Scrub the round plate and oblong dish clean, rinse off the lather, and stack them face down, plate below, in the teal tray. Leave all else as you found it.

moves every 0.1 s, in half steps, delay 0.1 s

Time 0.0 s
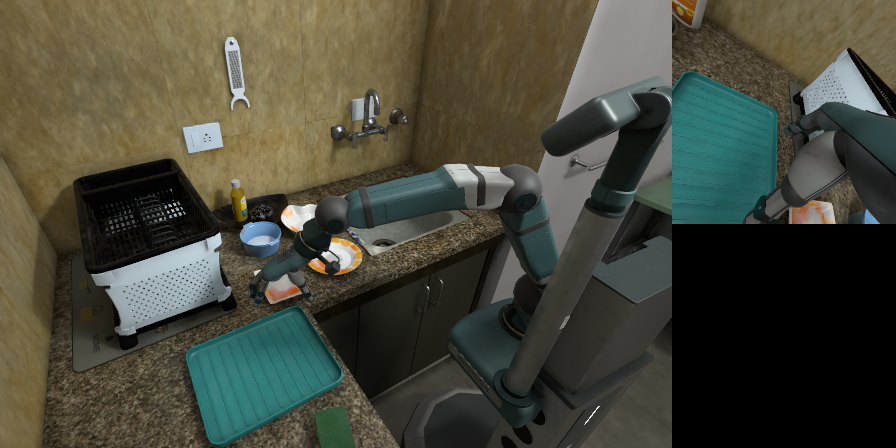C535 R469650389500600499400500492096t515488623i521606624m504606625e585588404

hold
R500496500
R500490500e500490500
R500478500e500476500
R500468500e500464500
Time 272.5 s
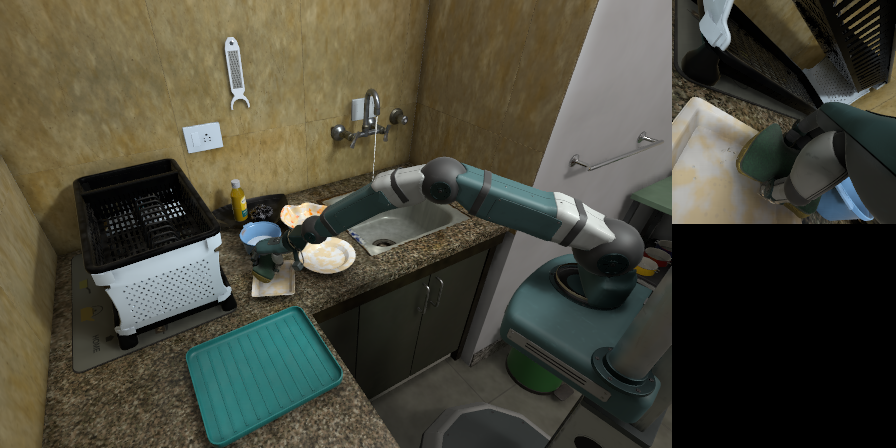C535 R445683451478596515406475523035t514520625i521570626m504569626e553590416

R507512525499504498500
R514512547499508498500
R516512549498508497500
R507512515499502496500
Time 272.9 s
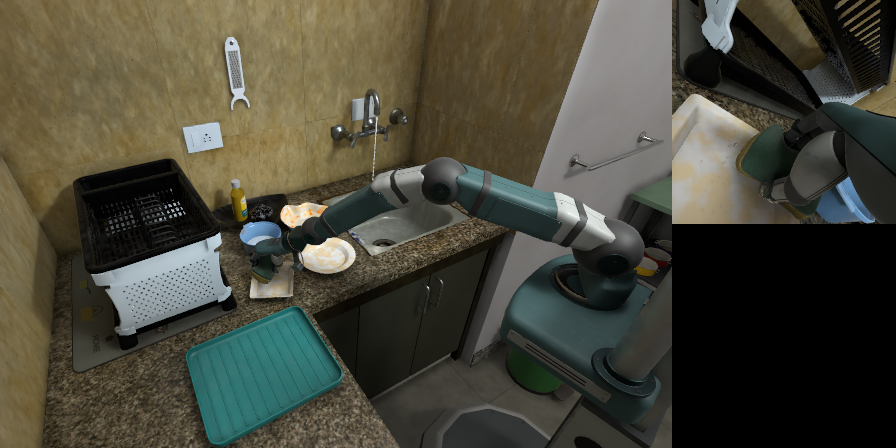C535 R445683453478596515406474524035t515520625i522571626m504569626e554590417

R496512475500496497500
R490512452500492497500
R490512452500492497500
R499512486499498498500
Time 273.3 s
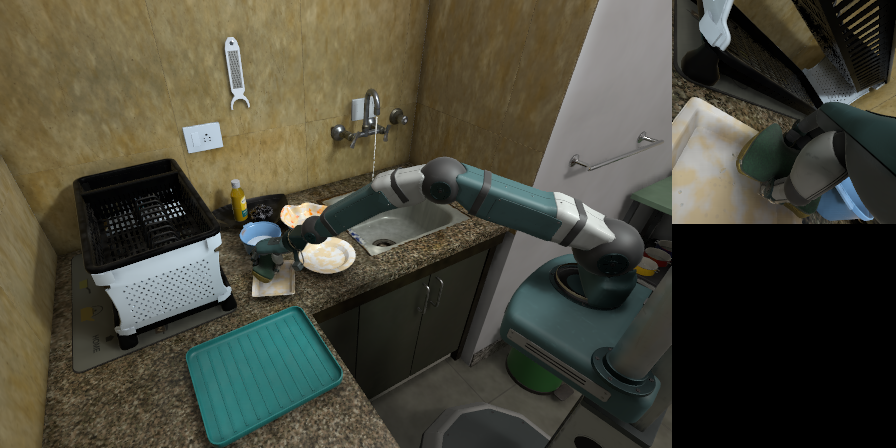C535 R445683451478596515406475523035t514520625i521570626m504569626e553590416

R509512524499504498500
R514512547499508498500
R516512549499508498500
R507512515500502497500
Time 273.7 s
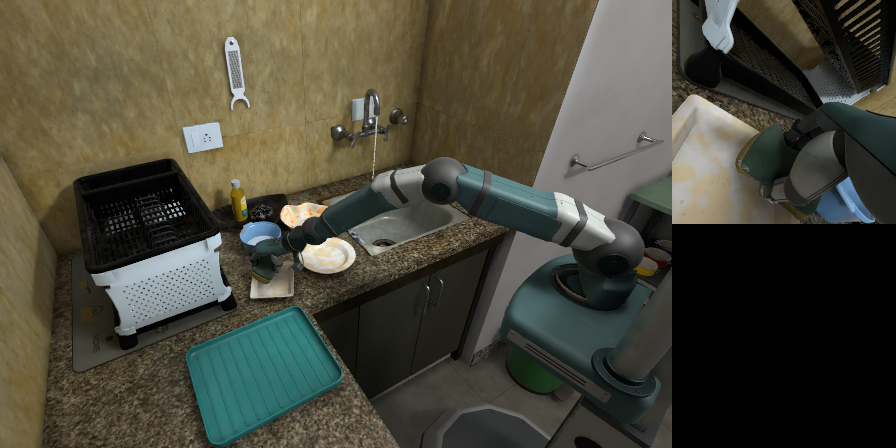C535 R445683452478596515406475524035t515520625i522571626m504569626e554590417

R496512475499496496500
R490512452499492496500
R490512452500492497500
R499512486499498498500
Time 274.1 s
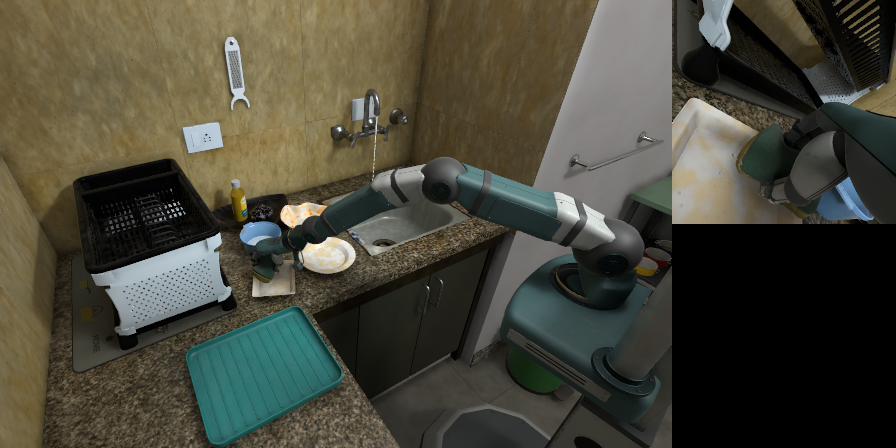C535 R445683451478596515406475523035t514520625i521570626m504569626e553590416

R509512524499504498500
R514512547499508498500
R516512549499508498500
R507512515500502497500
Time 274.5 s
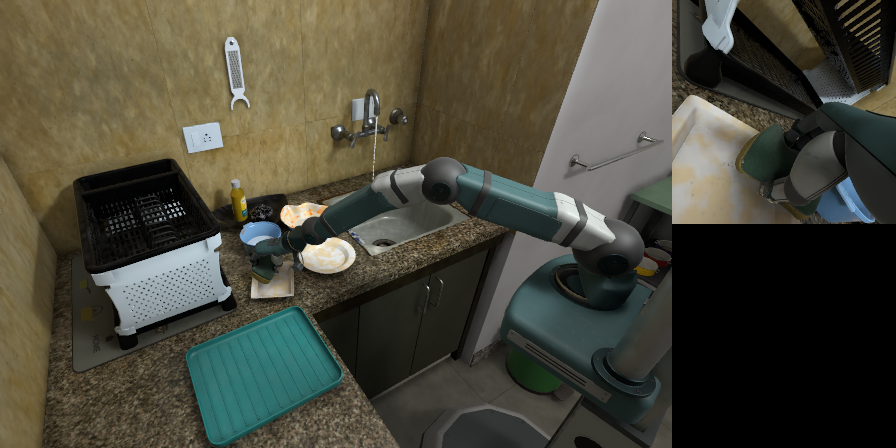C535 R446683452478596515406475524035t515520625i522571626m504569626e554590417

R496512475500496497500
R490512452500492497500
R489512450
R499512486
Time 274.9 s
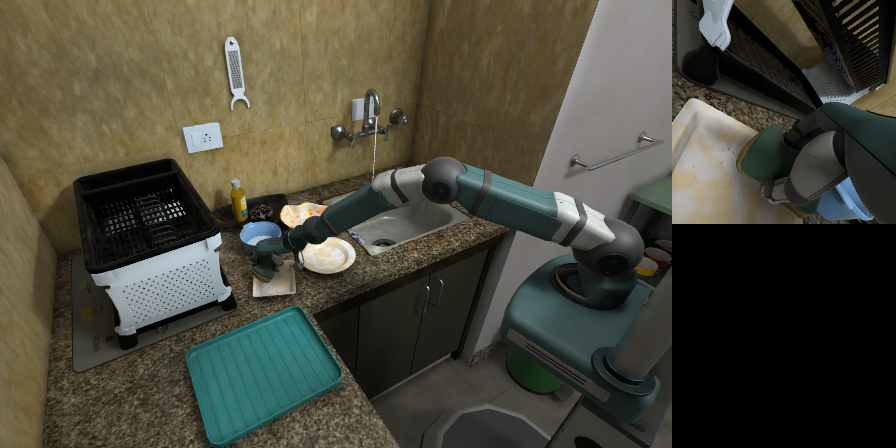C535 R445683451478596515406475523035t514520625i521570626m504569626e553590416

R509512524498504497500
R516512549498508497500
R516512549500508497500
R507512515500502497500
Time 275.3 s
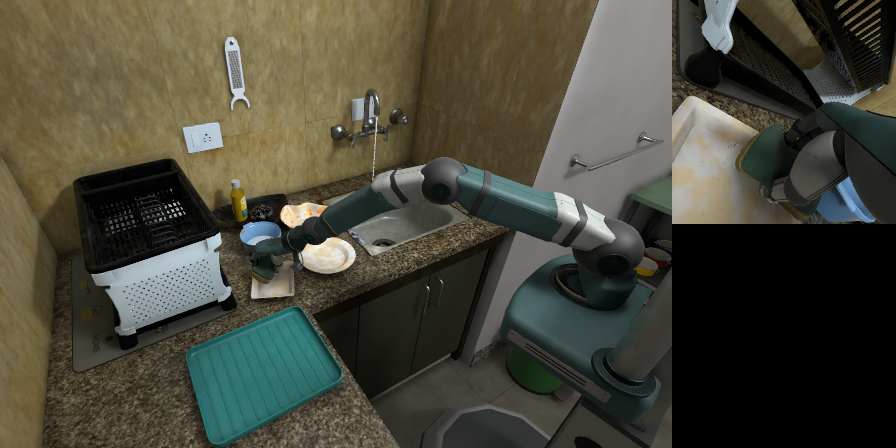C535 R446683452478596515406475524035t515520625i522571626m504569626e554590417

R496512475500496497500
R490512452500492497500
R489512450
R497512487
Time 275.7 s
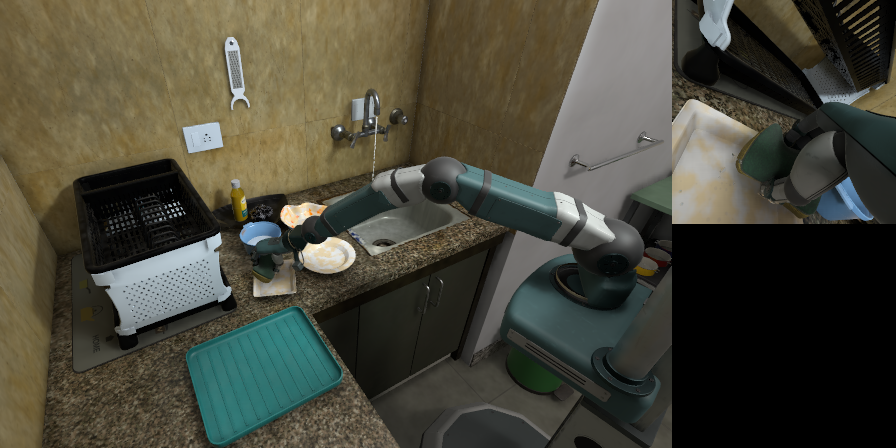C535 R445683451478596515406475523035t514520625i521570626m504569626e553590416

R507504522499504498500
R510466528
R506430513
R502438503
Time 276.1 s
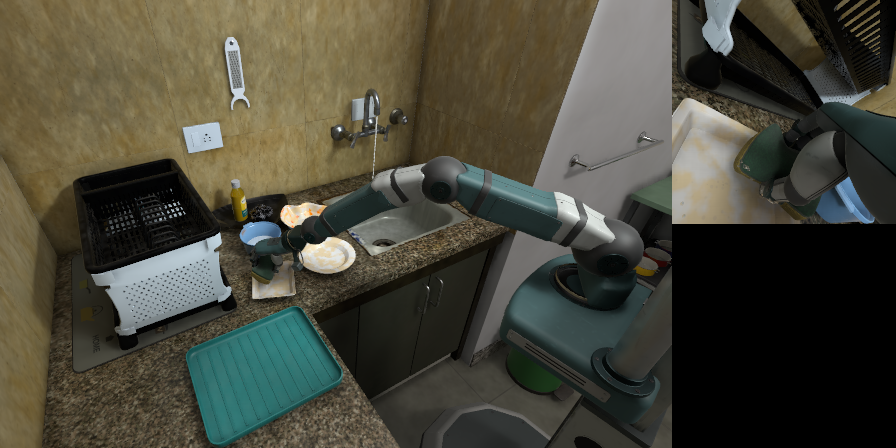C535 R445681451479597515406476523035t515519625i522570626m504569626e554588416

R503474500
hold
hold
hold
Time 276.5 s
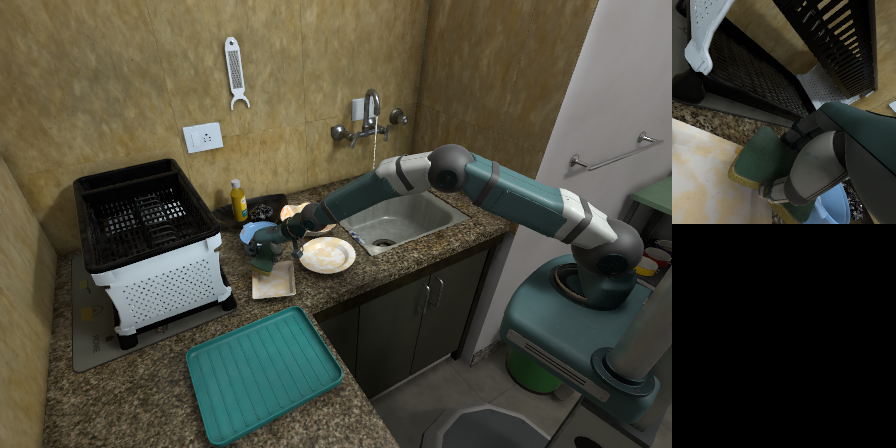C535 R446673452479597515406476524036t515519625i522570626m504569626e556583416

R503468500
R508438504498502497500
R532434515494506492500
R558450528489512486500
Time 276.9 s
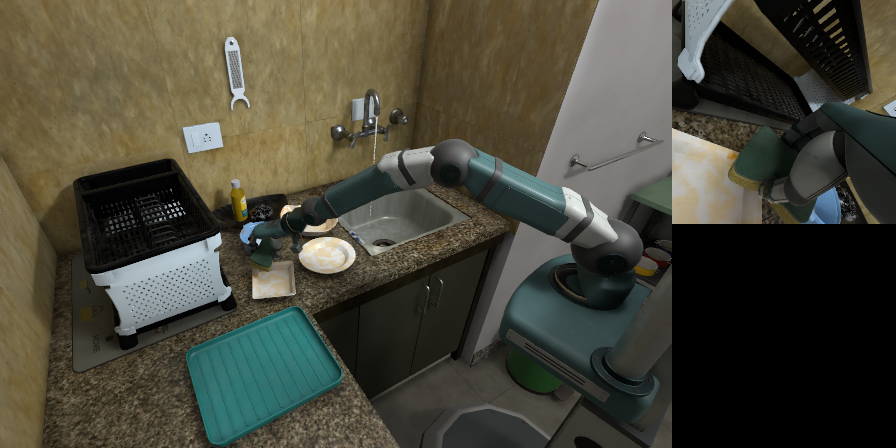C535 R446667452480597515406476524036t515519625i522570626m504569626e557578415

R573464537486516483500
R577470539485518481500
R579474539482520481500
R574476539484518482500
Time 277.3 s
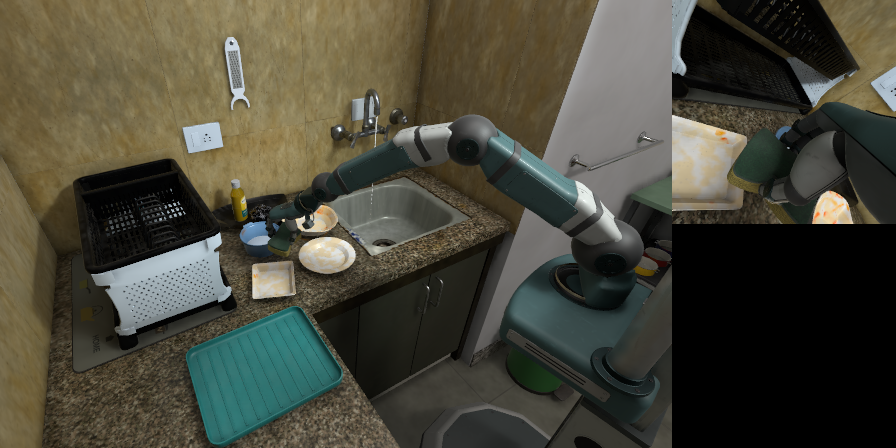C535 R461658458491599507407489535036t515519625i522570626m504569626e565567417

R548486526490512487500
hold
R502500503
hold
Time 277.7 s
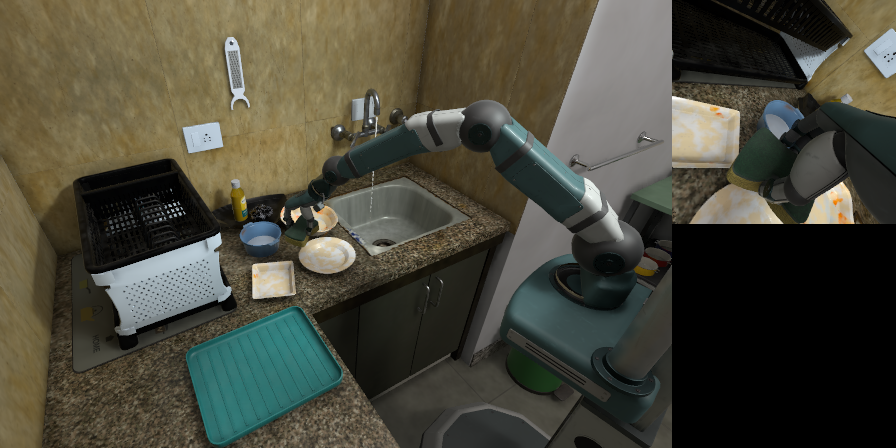C535 R471655463500600500410500544036t515519625i522570626m504569626e569562419

R496502498
R471522482499500506500
R443542466499500511500
R429554459498500514500
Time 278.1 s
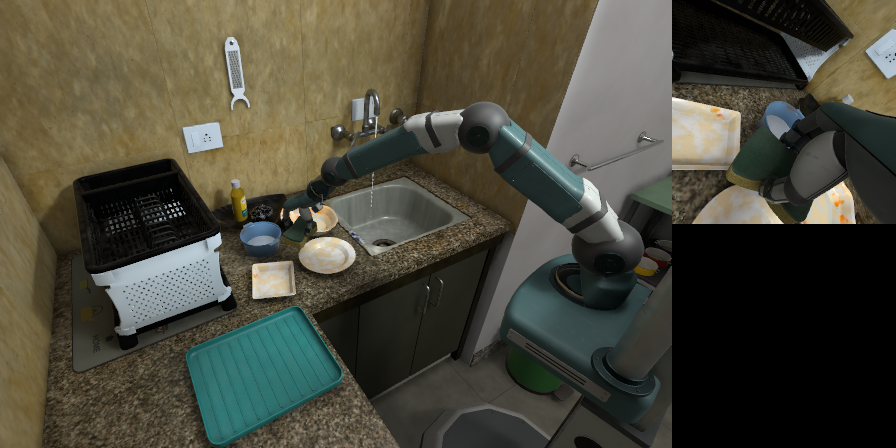C535 R469657462499600499410499544036t515519625i522570626m504569626e568564419

R427554459500500516500
R429552459498500517500
R433554461497500515500
R452560472499500511500
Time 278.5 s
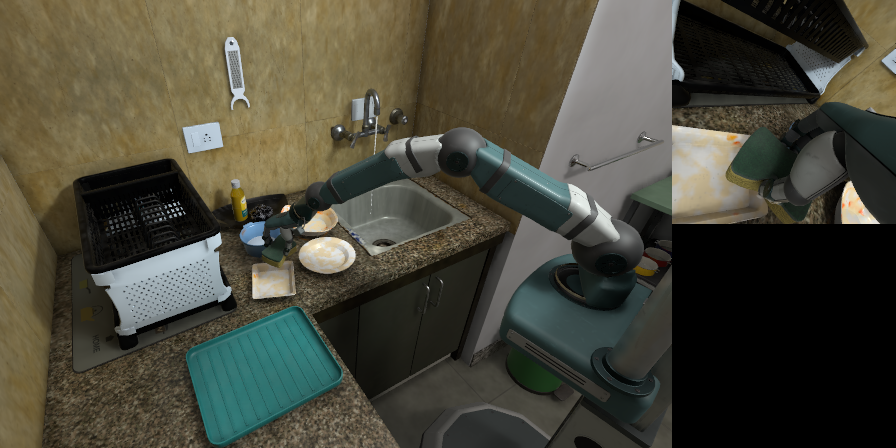C535 R453668453488599498411491544036t515519625i522570626m504569626e559576417

R472562484
R489560493500500503500
R497554500
R496536521500504500500
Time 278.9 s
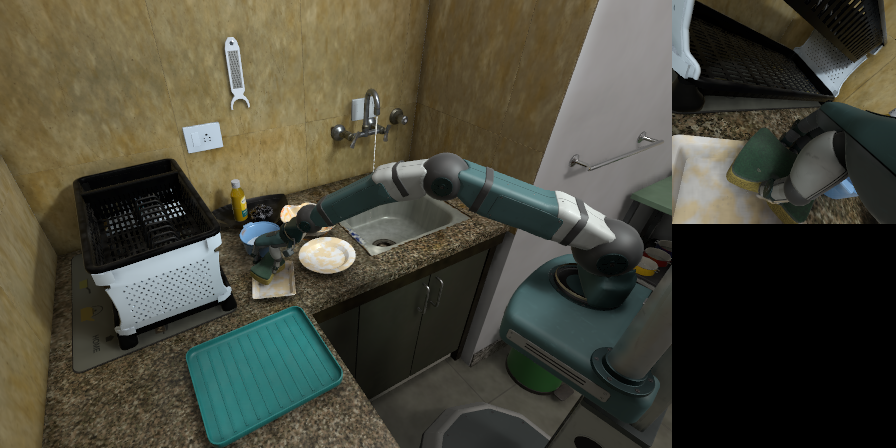C535 R446680449484599497411487544036t515519625i522570626m504569626e554589416

R494518535500504500500
R500514510
R509512473500496500500
R512510450500494500500
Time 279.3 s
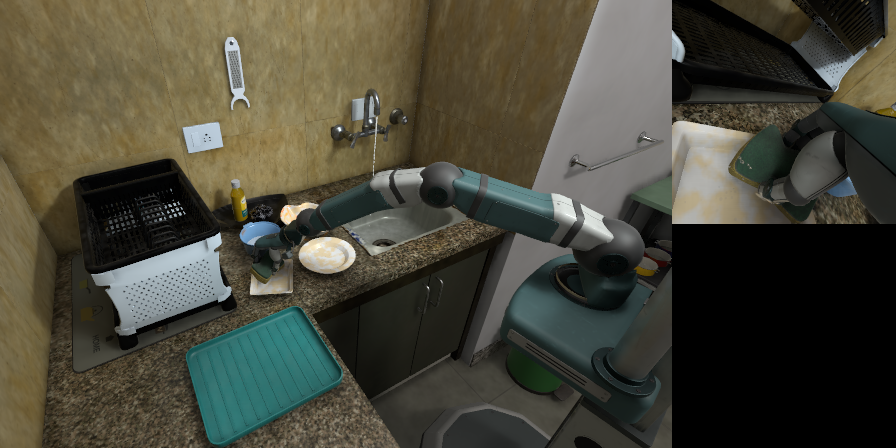C535 R445684453483598497412486545035t515519625i522569626m504568625e553593418

R510508451499494498500
R503506488499498498500
R495506527499504498500
R492506547499506498500
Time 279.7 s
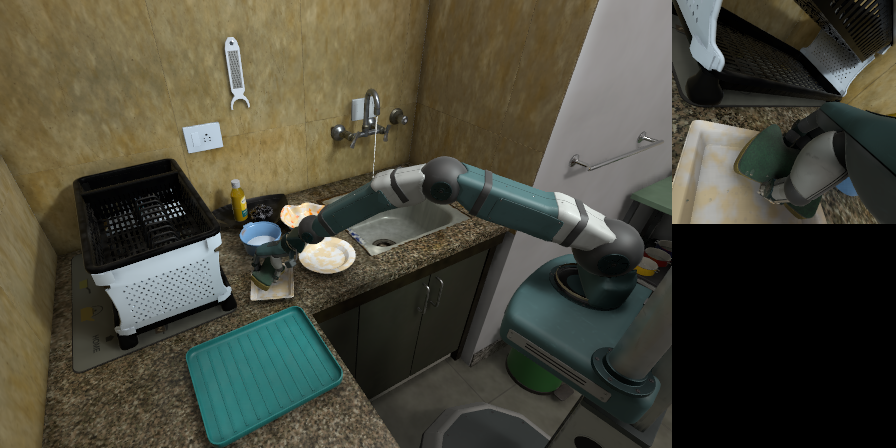C535 R447684446483598497411486542034t514519625i521569626m504569626e553589415

R492506547499506498500
R498506514500502500500
R507506474500496500500
R512506450500494500500
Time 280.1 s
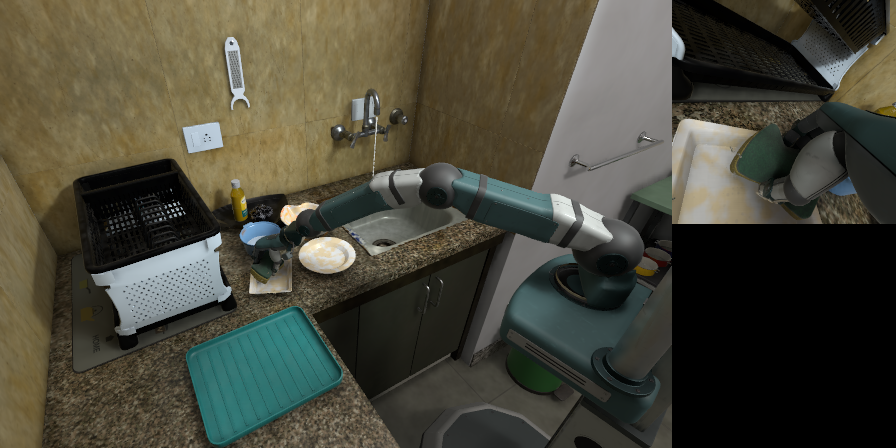C535 R445684453483598497412486545034t515519625i522569626m504569626e553594418

R512506450499494498500
R504506489499498498500
R497506528500504497500
R491506550500506500500
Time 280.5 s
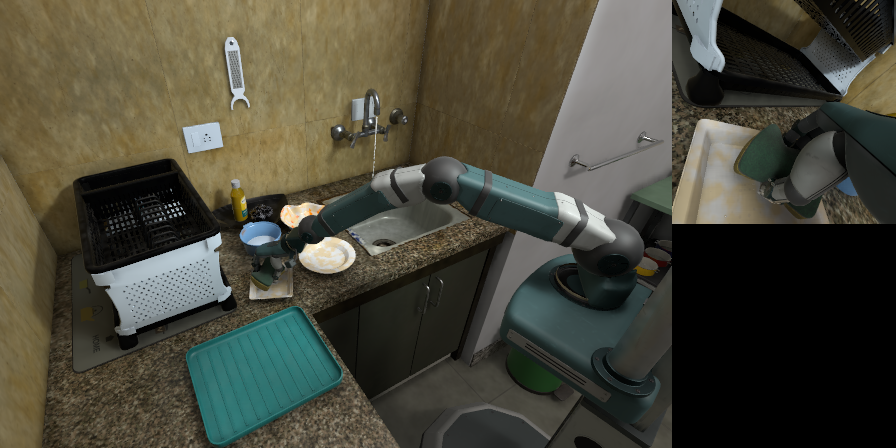C535 R447684446483598496411486543034t514520625i522569626m504569626e553590415

R492506547500506500500
R500506513500502500500
R509506473500496500500
R512506450500494500500
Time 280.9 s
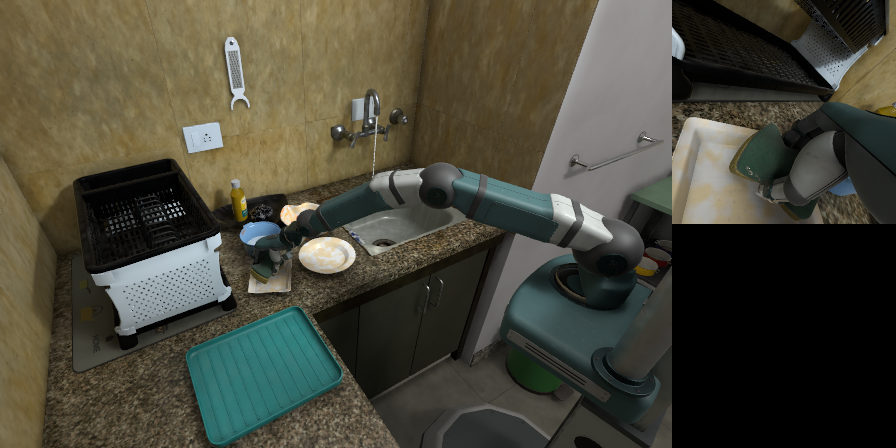C535 R445684453483598497412486545034t515520625i522569626m504569626e553594418

R510506451499494498500
R503506488500498497500
R495506527500504497500
R491504550500506500500
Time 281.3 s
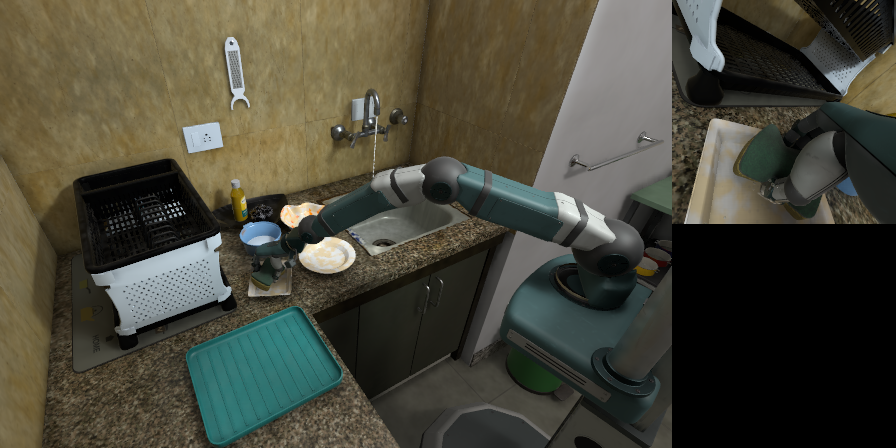C535 R447684446483598497411486542034t514520625i522569626m504569626e553590415

R493504549500506500500
R500506513500502500500
R506506472500496500500
R512506450500494500500
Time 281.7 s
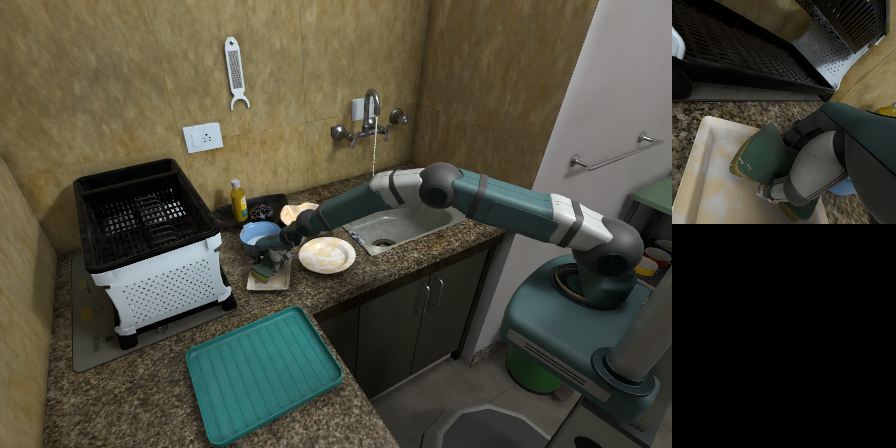C535 R445684453483598497412486545034t515520625i522569626m504569626e553594418

R511504453500494500500
R504504489500498500500
R496504524499504498500
R497506528499504498500
